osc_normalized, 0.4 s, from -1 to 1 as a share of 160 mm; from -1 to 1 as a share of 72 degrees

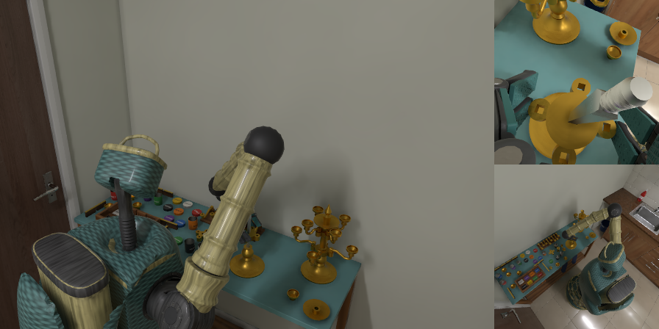R 574 -32 175, 19 -59 -79, -95 -31 0, 96. Camera -463 -869 1174, 68 57 -46, 66 -75 4

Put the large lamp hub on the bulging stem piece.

[-0.001, 0.000, -0.280, 0.000, 0.000, 0.000, -0.53]
